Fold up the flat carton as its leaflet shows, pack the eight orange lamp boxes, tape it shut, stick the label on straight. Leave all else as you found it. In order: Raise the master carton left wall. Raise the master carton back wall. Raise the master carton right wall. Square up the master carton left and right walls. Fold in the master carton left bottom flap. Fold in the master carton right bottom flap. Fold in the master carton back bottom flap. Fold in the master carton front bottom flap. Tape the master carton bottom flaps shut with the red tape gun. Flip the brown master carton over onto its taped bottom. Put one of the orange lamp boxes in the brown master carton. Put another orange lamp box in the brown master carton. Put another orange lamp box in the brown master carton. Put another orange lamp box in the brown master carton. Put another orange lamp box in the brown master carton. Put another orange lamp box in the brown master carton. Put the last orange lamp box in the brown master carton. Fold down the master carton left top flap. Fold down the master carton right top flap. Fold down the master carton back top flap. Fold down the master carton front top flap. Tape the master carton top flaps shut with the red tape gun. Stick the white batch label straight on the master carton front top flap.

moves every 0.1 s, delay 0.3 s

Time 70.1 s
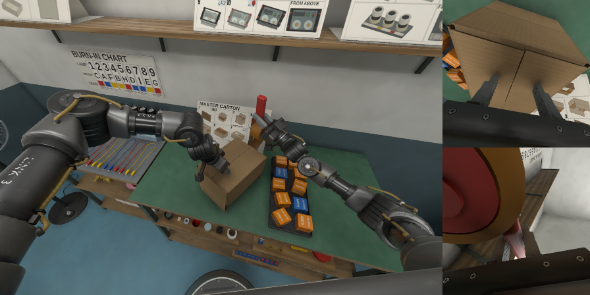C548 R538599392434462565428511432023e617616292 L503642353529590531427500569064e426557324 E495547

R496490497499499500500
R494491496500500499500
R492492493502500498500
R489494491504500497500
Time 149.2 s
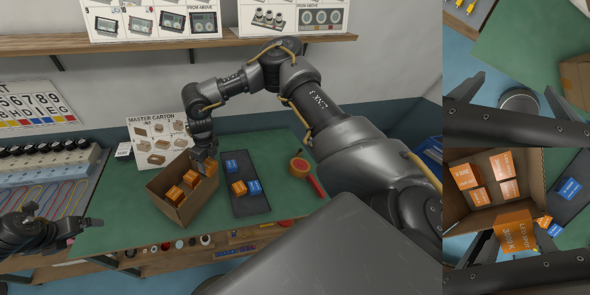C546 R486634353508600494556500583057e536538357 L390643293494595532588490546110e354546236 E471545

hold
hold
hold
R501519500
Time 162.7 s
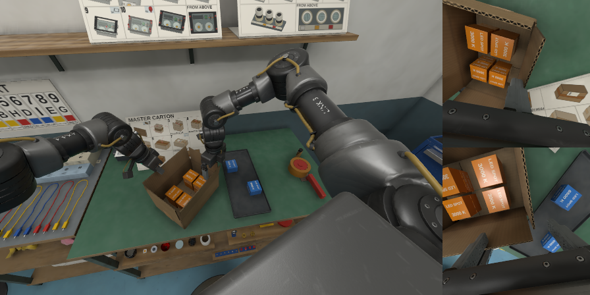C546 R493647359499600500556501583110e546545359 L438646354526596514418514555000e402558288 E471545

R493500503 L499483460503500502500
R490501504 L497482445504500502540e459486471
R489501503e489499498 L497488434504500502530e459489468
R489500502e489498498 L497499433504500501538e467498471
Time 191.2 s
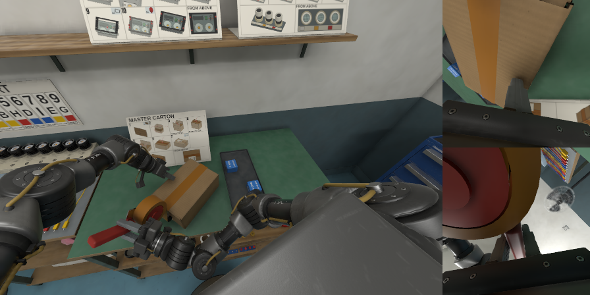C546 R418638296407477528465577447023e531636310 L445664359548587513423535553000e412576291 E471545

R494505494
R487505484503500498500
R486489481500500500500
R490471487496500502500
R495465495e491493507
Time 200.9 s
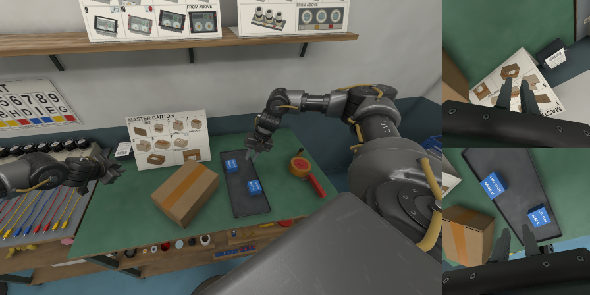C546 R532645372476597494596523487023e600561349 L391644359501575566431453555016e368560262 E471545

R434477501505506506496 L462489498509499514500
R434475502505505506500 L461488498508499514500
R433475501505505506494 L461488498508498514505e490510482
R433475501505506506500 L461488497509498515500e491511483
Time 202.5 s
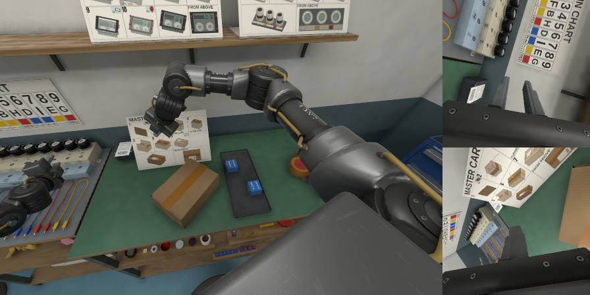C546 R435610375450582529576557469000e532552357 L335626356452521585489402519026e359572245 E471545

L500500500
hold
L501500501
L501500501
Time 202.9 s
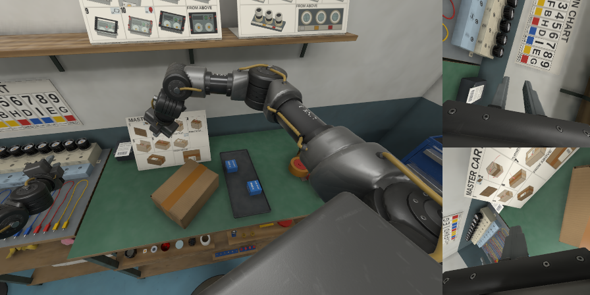C546 R435611375450581529576558469000e531552357 L334626355452521585490402518026e359573245 E471545

hold
hold
hold
B500500495
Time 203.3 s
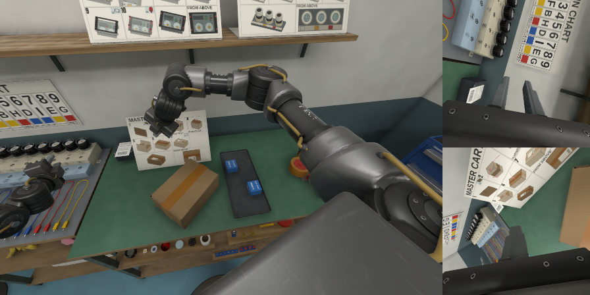C546 R435611375450581529576558469000e531552357 L334627356452521585490402518026e359573245 E471545

B500500481
L501499501 B500500463
L503499503 B500500449
R504500502 L504499504 B500500446
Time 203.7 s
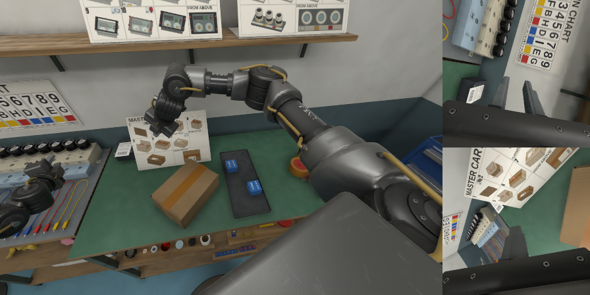C546 R435611375450581529576558470000e532552357 L335627356452521585490402518026e359573245 E471545

L503499502 B500500451
L500499499500500500500 B500500465
B500500485
R496499497 L495501495
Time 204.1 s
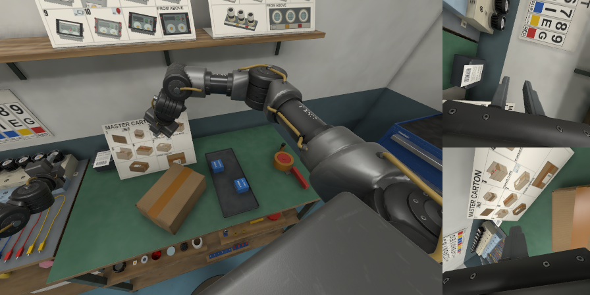C546 R435611375450581529576558469000e531552357 L335627356452521585490402518026e359573245 E471545

L496501496
hold
R501500501
R502500501
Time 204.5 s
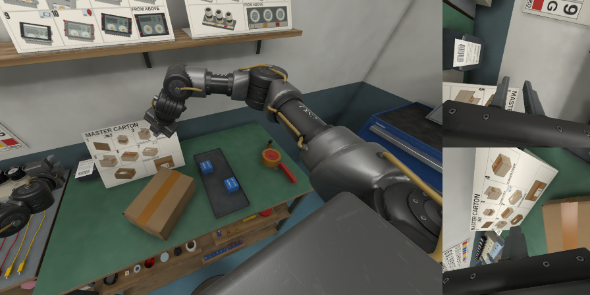C546 R435610375449581529575558470000e531552357 L334626356452521585490402518026e359573245 E471545

hold
hold
hold
R500501500 L500501500
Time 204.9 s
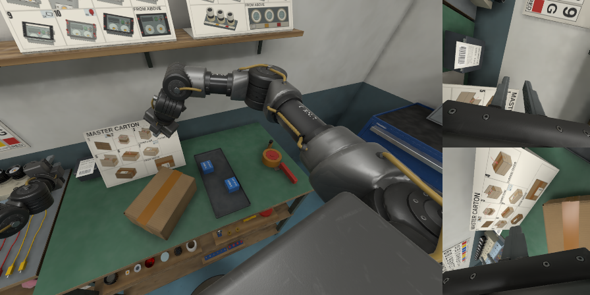C546 R435611375450581529576558469000e531552357 L334626356452521585490402518026e358573245 E471545

R501506500e500506500 L501505500e500506500
R501513500e500513500 L501512500e500513500
R500519500e500519500 L500520500e500519500
R499523501e500523500 L499525500e501524501
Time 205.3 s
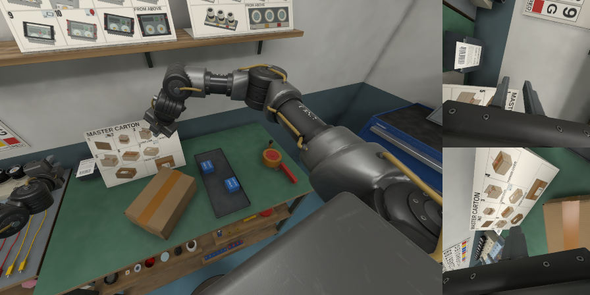C546 R435610375450581529576558470000e531552357 L335627356452521585490402518026e359573245 E471545

R499526500e500524500 L500526500e501525501
R500525500e500524500 L500525500e501524501
R501523500e500523500 L501523500e500523500
R501521500e500522500 L501521500e500522500
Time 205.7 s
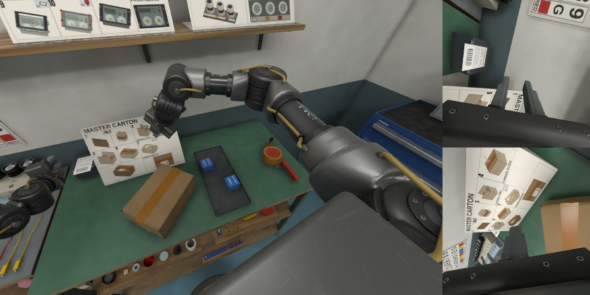C546 R435611375450581529576558470000e531553357 L334628356452521585490402518026e359574245 E471545

R501521500e500522500 L500521500e500522500
R500522500e500522500 L500522499e500522500
R500521500e500521500 L500521499e500521500
R500518500e500518500 L500519500e500519500
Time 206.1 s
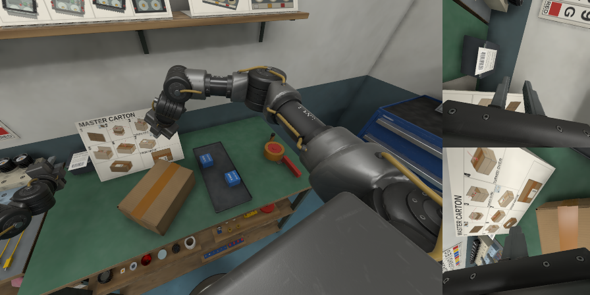C546 R435612375450581529576558469000e531553357 L335628356452521585490402518026e359574245 E471545

R501518499e500519500 L500518500e500519500
R501518499e500519500 L501518500e499519500
R500522500e500522500 L500521500e500521500
R500521500e500521500 L500521500e500521500
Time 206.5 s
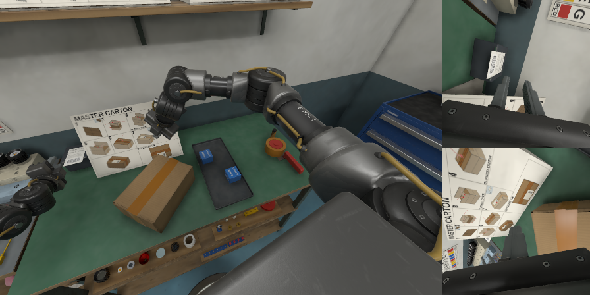C546 R435613375450581529576558470000e531554357 L334629356452521585490402518026e359574245 E471545

R500520500e500520500 L500520500e500520500
R500517500e500518500 L500517500e499518499
R500513500e500515500 L500513499e498515498
Re499510500
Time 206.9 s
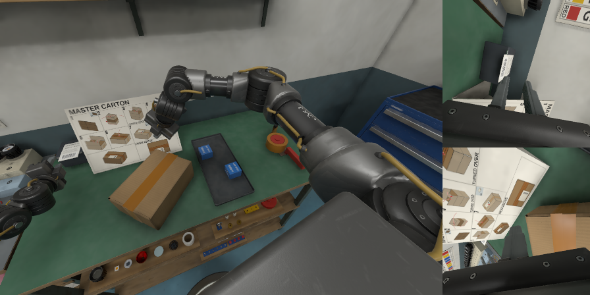C546 R435613375450581529576558469000e531554357 L334629356452521585490402518026e359574245 E471545

hold
hold
L501501500
hold
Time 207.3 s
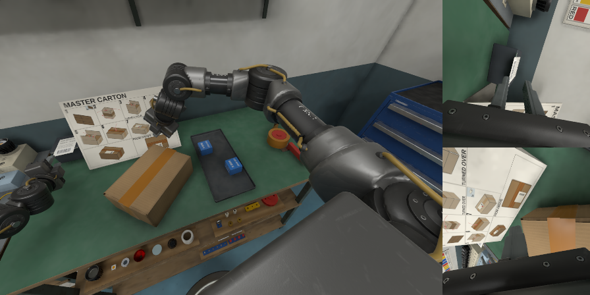C546 R435611375450581529576558469000e531553357 L335627356452521585490402518026e359573245 E471545

hold
L498505508
L495509517
L494511522
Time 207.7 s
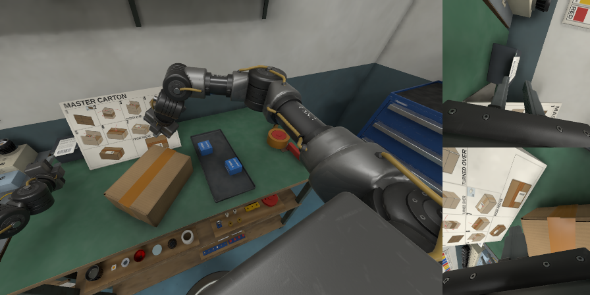C546 R435611375450581529576558470000e531553357 L334627356452521585490402518026e359573245 E471545

L493511523
L491510522
L490508522
L490506520
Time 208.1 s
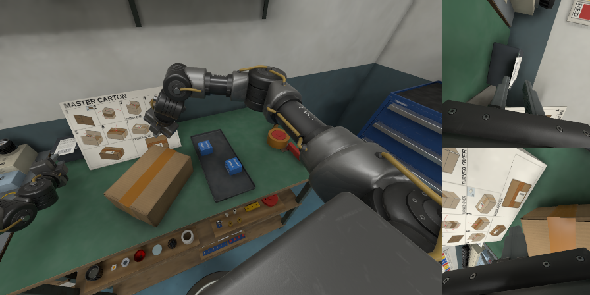C546 R435611375450581529576558470000e531553357 L333630361452520585490402518026e363577250 E471545

L491504517
L494502510
L498500504
hold
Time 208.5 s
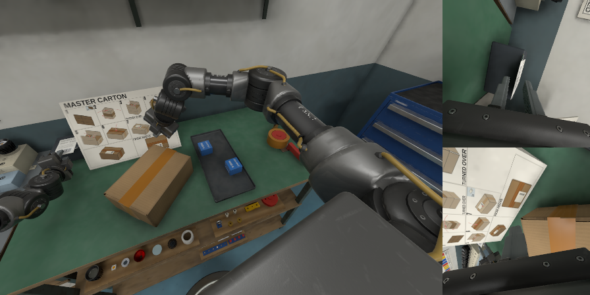C546 R435611375450581530576558470000e531553357 L329633370452520586490402518026e371583259 E471545

L500500499500500500474
hold
hold
hold
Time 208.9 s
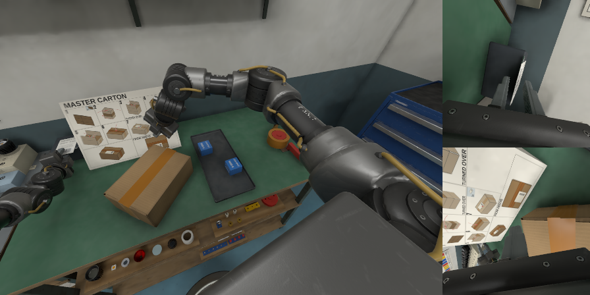C546 R435611375450581529576558470000e531553357 L327634373452521585490402518026e374585261 E471545

hold
hold
hold
hold
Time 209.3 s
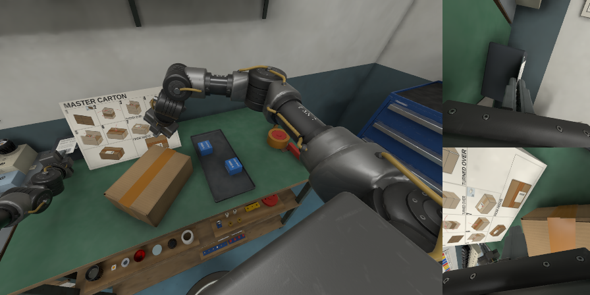C546 R435611375450581529576558469000e531553357 L327634373452520585490402518004e374585261 E471545

hold
L501501500
L501496499
L501490499
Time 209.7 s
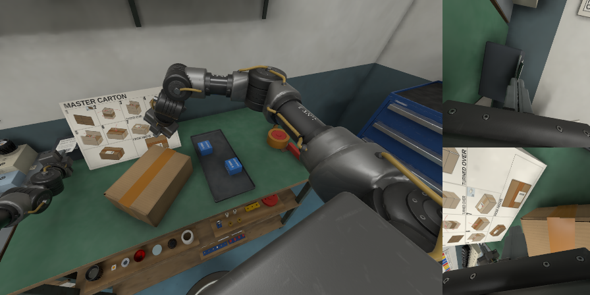C546 R435611375450581529576558470000e531553357 L327633373452519586491402517000e374586262 E471545

L502484497
L504479493e484478490
L506475490
L506474488
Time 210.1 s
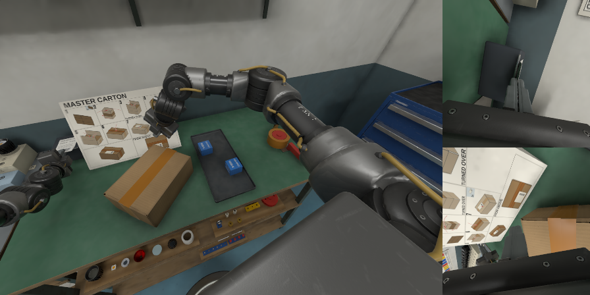C546 R435611375450581529576558469000e532553357 L328631373452520585491402518000e372583260 E471545

L506474488
L504484492
L502493497
L501499501500500500500
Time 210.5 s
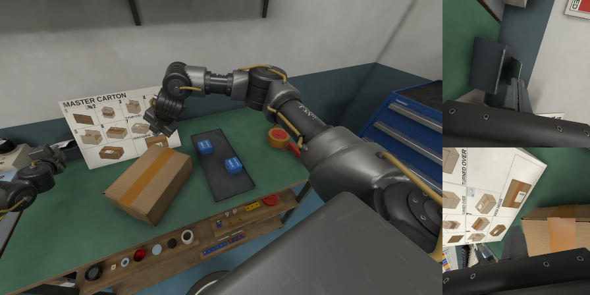C546 R435610375450581529576558469000e531552357 L329621369452521585490402518000e365573255 E471545

L500500501
hold
L502499496
R500500499 L505496490
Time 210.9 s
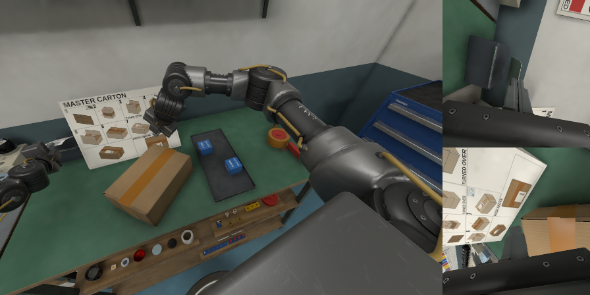C546 R435610375450581529576558470000e531553357 L330617367452521585490402518000e362569252 E471545

R500500498 L510492479
R500500497 L515488468e483483471
R500500496 L519486460e482480465
R500500495 L521484457e483482464
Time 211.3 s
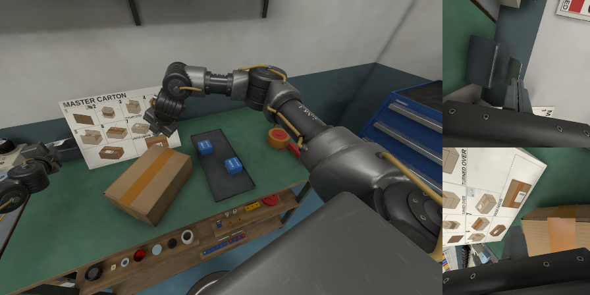C546 R435610375450581529576558469000e531553357 L331616366452521585490402518000e361569251 E471545

R500501496 L521485457e485485465
R499500497 L521485458e487495461
R499500497 L523485458499503500500e487500457
R499500495 L527485460498508500500e489497455
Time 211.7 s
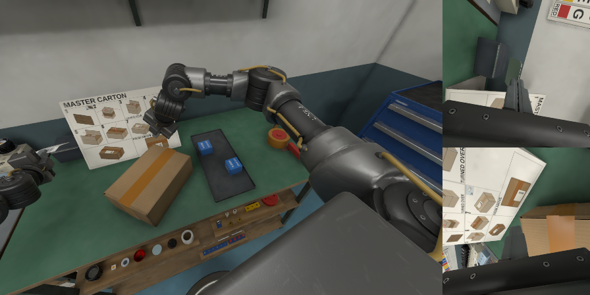C546 R435611374450581529576558470000e531553357 L339611351452521585490402518000e354562238 E471545

R500500495500501500500 L533485465498511500500e492493460
R500500496 L540488472498512500500e494493471
R500501497 L547491482498513501500
R499501497 L552493492498513501500
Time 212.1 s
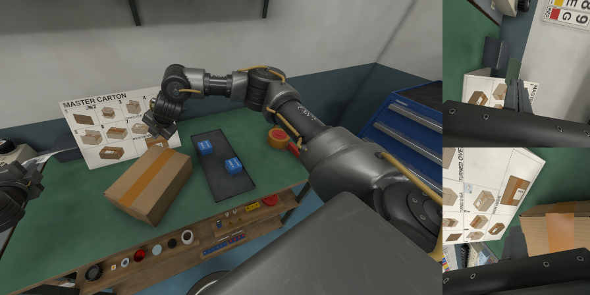C546 R434611372450581529576558469000e531553357 L348605334456522587491403520000e349560221 E471545

R499501497 L553496501498513500500
R499500497 L553499508498512500500e502498520
R499500496 L553500512498513500500e504496525
R500500496 L553500513498513501500e504497528
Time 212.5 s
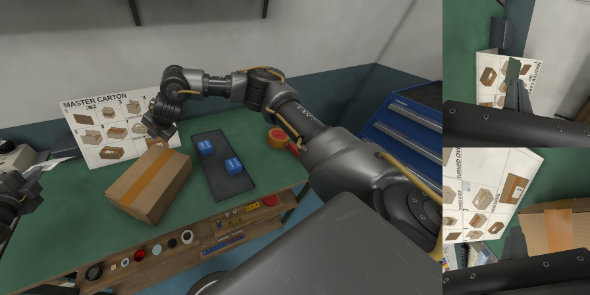C546 R434611371450581530575558469000e530553357 L366601326471525592495403524000e348558213 E471545

R500500496 L553500512498513501500e506499527
R500501496 L553501511499512500500e507500531
R499500496 L553500511499512500500
R499500497 L552500512499512500500
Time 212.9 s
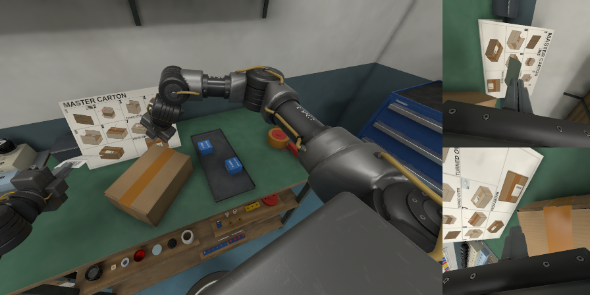C546 R434611369450581530575558469000e529553357 L387601329487527595500404527000e349557222 E471545

R499500497 L550504511499513501500
R500501497501501501500 L545511509499513501500e511506527
R500501497 L533516506499512500500
R500500497 L519518503500512500500
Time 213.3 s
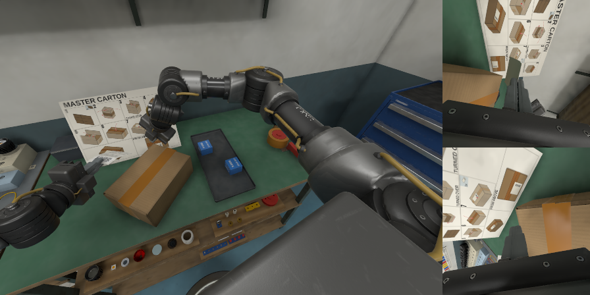C546 R433611368450581530575558469000e529553356 L409601334503529596505404529000e353557235 E471545

L506515500500510500500
L500507499
L499502499
hold
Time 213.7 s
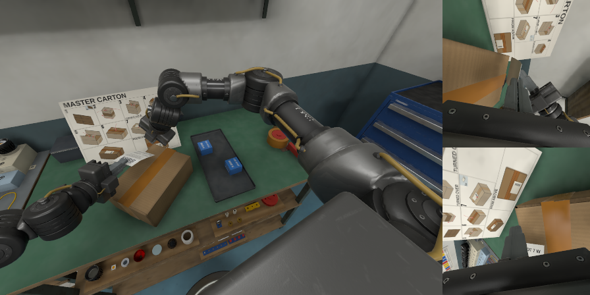C546 R433612367449580531574559469000e528554356 L422606337517530594510405529000e356561242 E471545

hold
hold
hold
R497507494 L500503500
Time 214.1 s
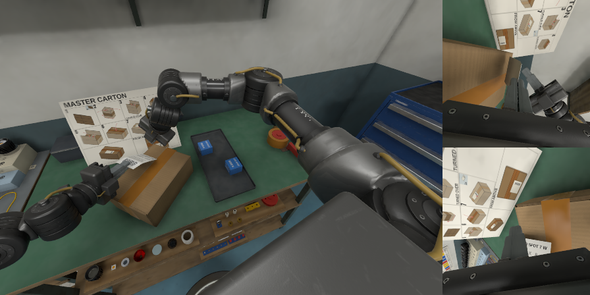C546 R433612366449580531574559469000e529554356 L423609337524530592512405528000e355562241 E471545

R495514489 L501507501
R494518485 L501509502500500501500
R494516486 L500508501
R495513489 L499509498498500501500
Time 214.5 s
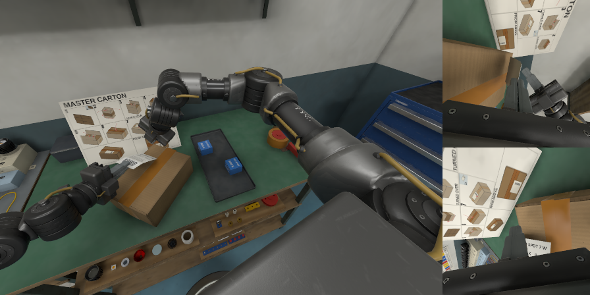C546 R433612366449580531574559469000e528554356 L423609337524530593512405528000e355562241 E471545

R497510492 L498510496496500502500
R498509494 L498510495495500503500
R498508495 L498510495494500503500
R499508495e497501499 L499508497495500502500e502488505
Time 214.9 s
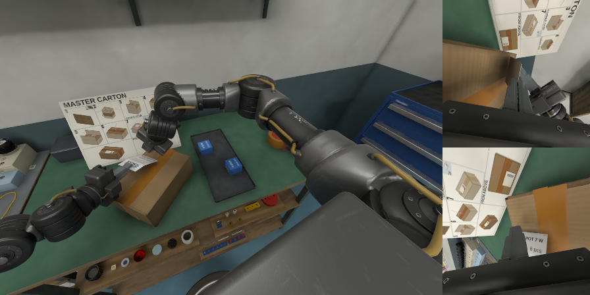C546 R431619361449581531575559469000e525558355 L423613337523531592513405529000e356564242 E471545

R499507495 L499504500496500501500e502489507
R499506497 L501503501496500501500e502493506
R499506498 L501502501496500502500e501497503
R500504500
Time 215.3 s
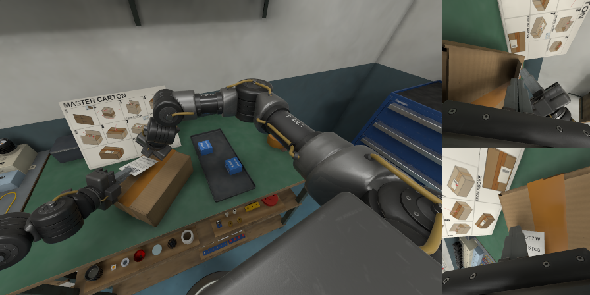C546 R430622358449580531575559469000e524560355 L422617335522538590516408535000e356561242 E471545

R500503500 L500500500
hold
hold
L500500499500500500510
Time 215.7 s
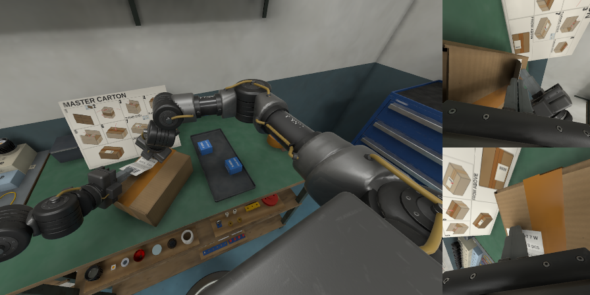C546 R429624357449580531574559469000e523561355 L422617336521542588518410539000e356559244 E471545

L500500499500500500508
hold
hold
R501503500499500499500 L500499500500500500508
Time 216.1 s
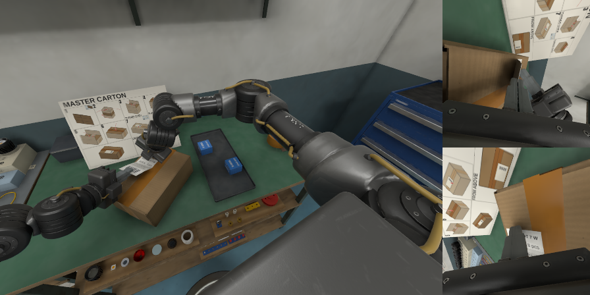C546 R429624357449580531574559469000e523561355 L422617336521543588518410539000e356559244 E471545

hold
hold
hold
L498500496
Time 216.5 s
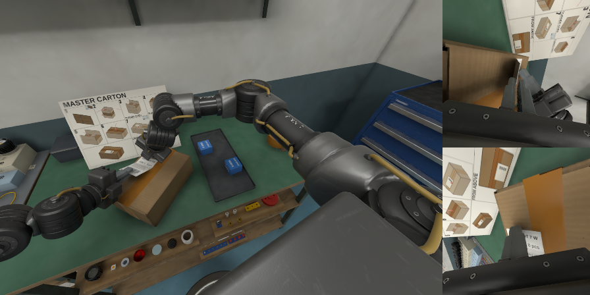C546 R429624357449580531574559468000e523561355 L422617336521543588518410539006e356559244 E471545

L495499487
L491499481
L490498479
L487501480496503500493
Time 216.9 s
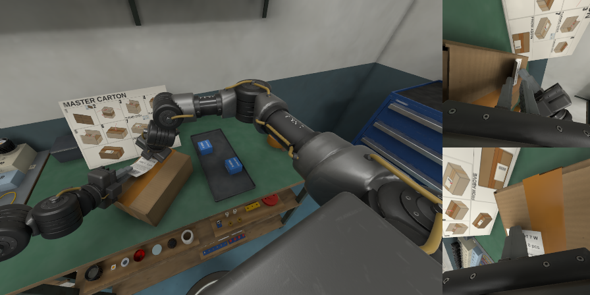C546 R429624357449581531574559468000e523561355 L422617336521543588518410539014e356559243 E471545

Re499501499 L480505480488507500500e491477474
L477509481483509500486
L479512484484507500500
L486515490488505500500e498496492
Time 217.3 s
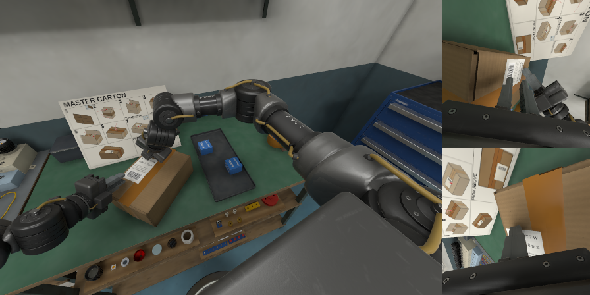C546 R429624358449581531574559468000e523561355 L418617327522544587519411541014e353558235 E471545

L493516496
L498514499
hold
L500505501
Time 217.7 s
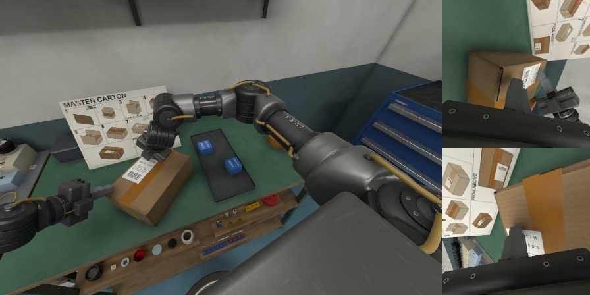C546 R429624358449581531574559468000e523561355 L410621321530560574523420555000e350551228 E471545

hold
hold
R505503495499498501500
R514503485496496503500
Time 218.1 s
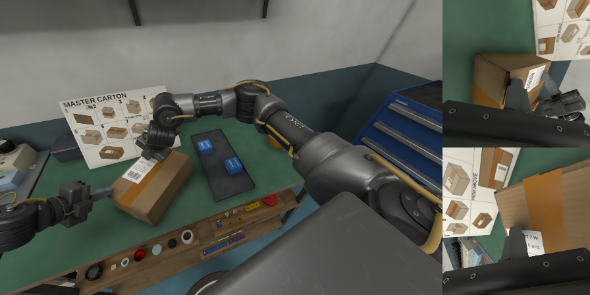C546 R429624358449580531574559468000e523561355 L409624321531561573524421556000e350553227 E471545

R513504483495495504500
R500504491496496503500
R484503501
R471503508
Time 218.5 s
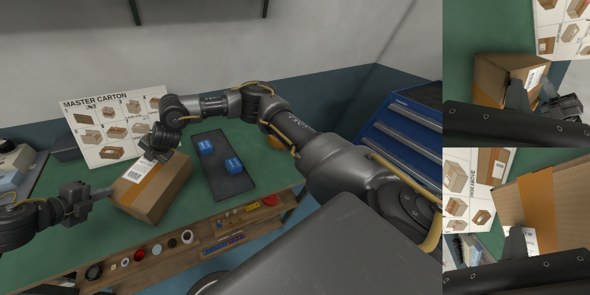C546 R432624354445579528573561469000e527562356 L410624321531561573523421556000e350553227 E471545

R468503507
R472503499
R482502490
R495502483
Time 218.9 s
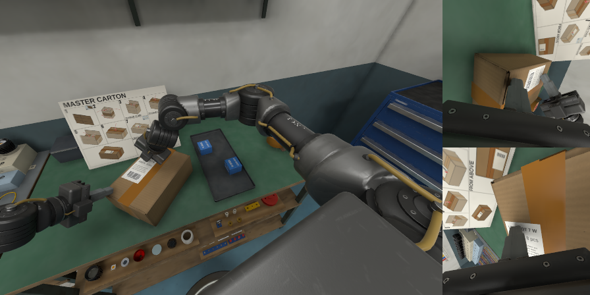C546 R426624355443579524573561470000e525564356 L409624321530561573524421556000e350553227 E471545

R510502481
R523502483
R528502484
R524503483
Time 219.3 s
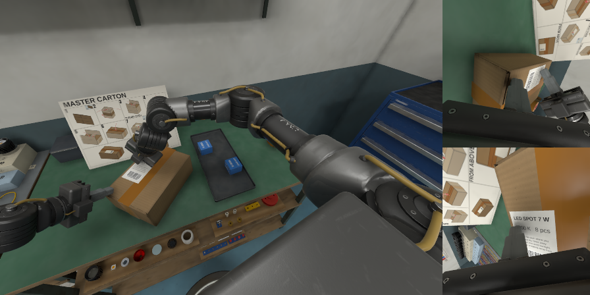C546 R421624351443579525573562470000e519564353 L410624321531561573523421556000e350553227 E471545

R511504483
R496504483
R482504488
R471503497
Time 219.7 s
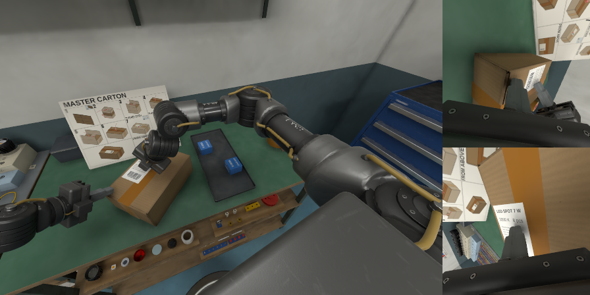C546 R430624344443578525572562470000e524565355 L409624321531561573524421556000e350553227 E471545

R465502507
R466502510
R473502502
R485502488
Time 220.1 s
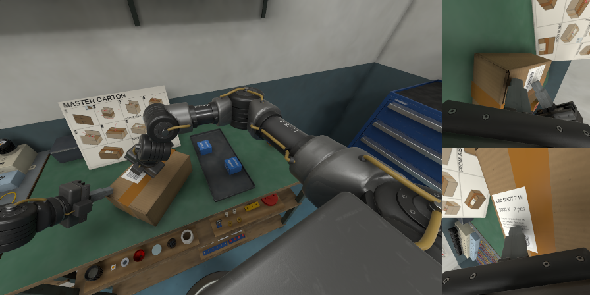C546 R423624341443579524573562470000e518565353 L409624321531561573524421556000e349553228 E471545

R499501479
R515501480
R527502485
R532502488
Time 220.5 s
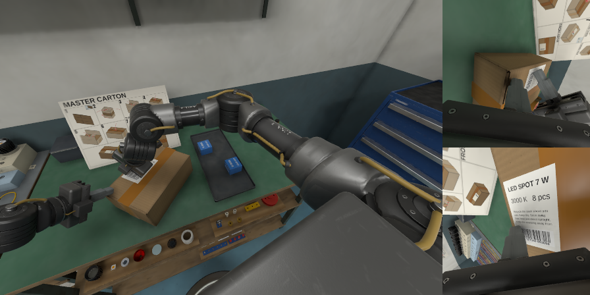C546 R415624340444579524573561469000e511565349 L410624320531561573524421556000e350553227 E471545

R526503491
R514503495
hold
hold
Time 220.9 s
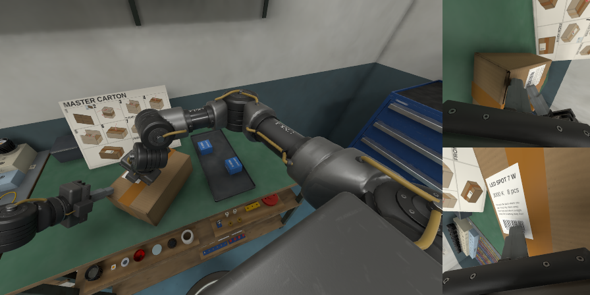C546 R425624333443578524572562470000e514566351 L410624321531561573524421556000e350553227 E471545

hold
R501490501 L499496501
R504478504499499499512e503478503 L499486500499500501510
R513471513e516465510 L498478496500500500509
R524474523500500500527e529467514 L499475490500500500523
